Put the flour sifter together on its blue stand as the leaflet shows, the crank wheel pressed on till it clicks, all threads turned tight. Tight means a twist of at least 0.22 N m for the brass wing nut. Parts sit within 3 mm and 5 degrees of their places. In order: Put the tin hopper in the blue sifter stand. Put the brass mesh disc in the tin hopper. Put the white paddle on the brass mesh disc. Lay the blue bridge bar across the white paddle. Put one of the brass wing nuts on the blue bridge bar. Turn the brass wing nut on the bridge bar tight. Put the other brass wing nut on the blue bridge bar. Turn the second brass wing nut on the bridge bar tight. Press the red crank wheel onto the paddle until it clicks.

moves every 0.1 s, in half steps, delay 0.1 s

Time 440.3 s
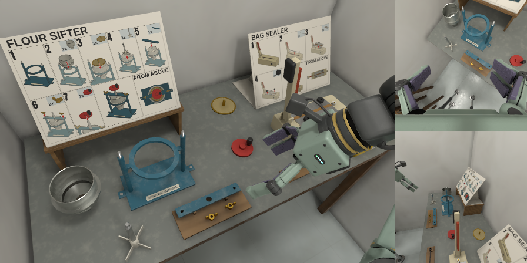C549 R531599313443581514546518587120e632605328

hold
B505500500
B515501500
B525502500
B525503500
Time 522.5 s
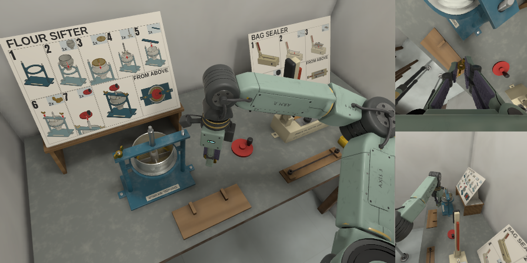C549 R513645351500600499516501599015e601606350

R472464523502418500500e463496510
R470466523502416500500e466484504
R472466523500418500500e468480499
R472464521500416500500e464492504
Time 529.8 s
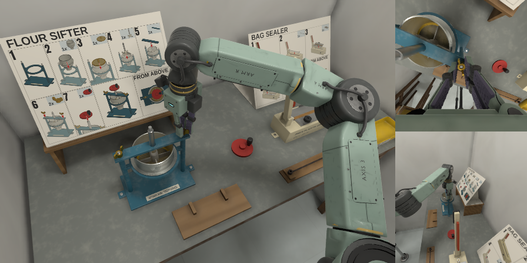C549 R494635367500600500571500570014e581593349

R502498498500626500500
R500498498500620500500e498504502
R500498498500608498500e496504502
R500498498498584498500
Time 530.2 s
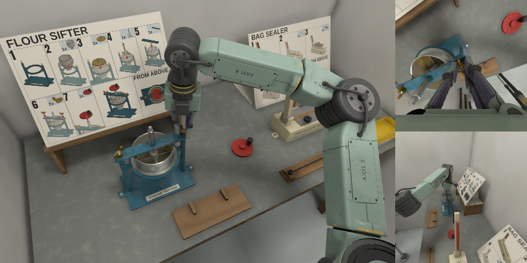C549 R494635367500600500600500490014e581593349

R502498498500548500500
R502498498500518500500
hold
hold
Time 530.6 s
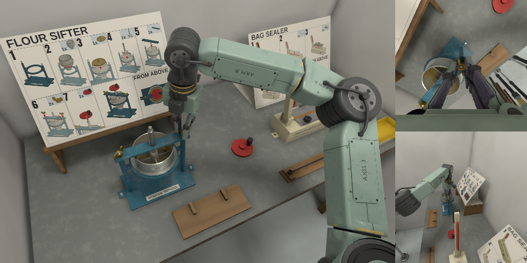C549 R494635367500600501592501460014e581592348

R502498498498472498530
R502498496498440498500
R502500498500410500500
R500502500500390500500
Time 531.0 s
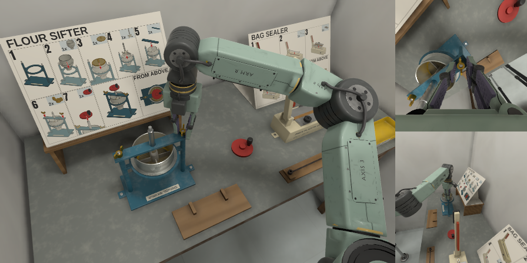C549 R494635366500600500599500487027e581593349

R500500502500380500500
R500500500500378500500
R500500500500378500500
R500500500500378500500e496512504
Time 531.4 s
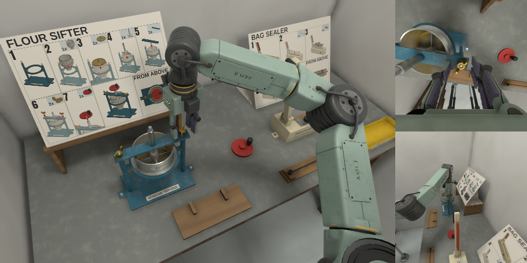C549 R494635367500600500575500566045e580600352

R500500502500376500500
R502500502500378500500e498506502
R500502500500378500500e502496498
R500500502500378500500
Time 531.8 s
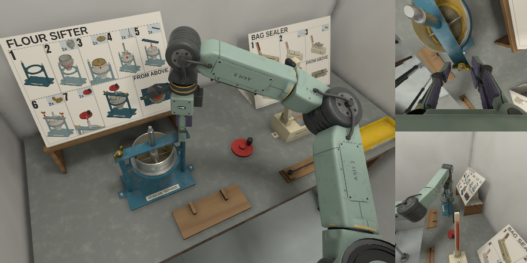C549 R494635367500600500496500600045e579603353

R500500502500374500500e502494498
R500500502500380500460
R500500500500402500460
R500500498500430500460e500494498
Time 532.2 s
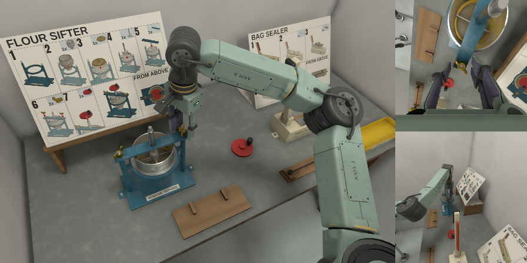C549 R494635367500600500421500561043e579602353

R500500500500490500460e507466487
R502498500500548500500e508462485
R500500500500590500500e505480491
R500500498500612500500
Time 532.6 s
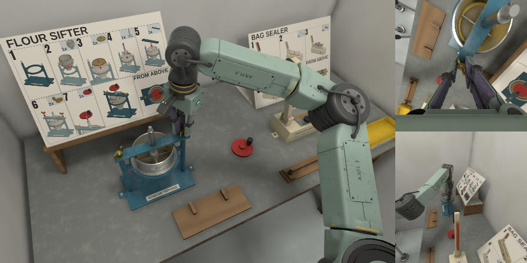C549 R494635367500600500424500564016e580598351

R502500498500624500500
R502500498500624500500
R502500498500622500500e503480490
R500500498500624498500e498504502
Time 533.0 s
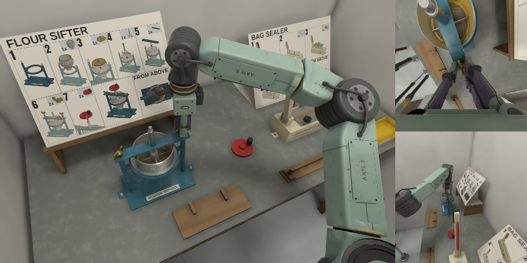C549 R494635367500600500500500600015e581593349

R500500498500624498500
R500500498500624500500e498504502
R500500498500622500500e500502500
R500500498500624500500e498508504
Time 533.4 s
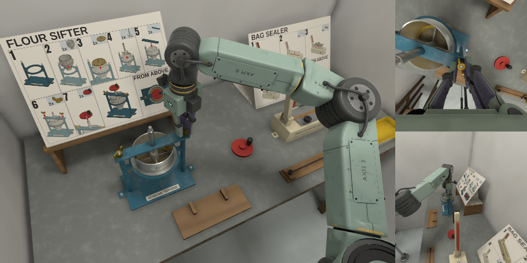C549 R494635367500600500577500563015e581593349

R500500498500626500500e500496498
R500500498500620500500e498504502
R500500498500606500500e498502502
R500500498498582500530
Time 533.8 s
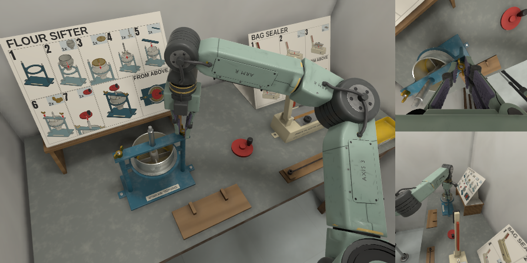C549 R494635367500600501598500482014e581593349

R502500498498522500500
R502500498500464500500
R500500500500416500500
R500500500500390500500
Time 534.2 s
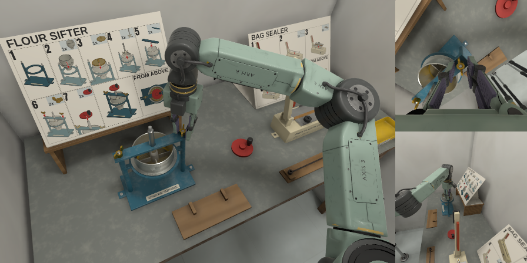C549 R494635367500600500597500477031e581593349

R500500500500378500500
R500500500500376500500
R500500500500376498500
R502500500500378498500e496512504
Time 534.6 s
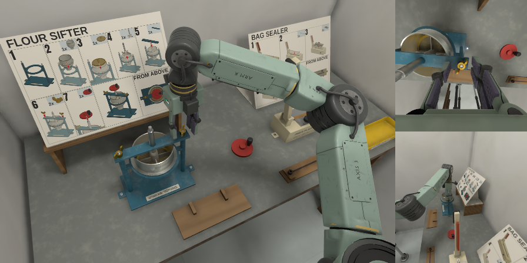C549 R494635367500600500580500560045e580600352

R502500500500376500500
R502500502500378500500e500506502
R500502502500378500500e502496498
R498500502500376500500
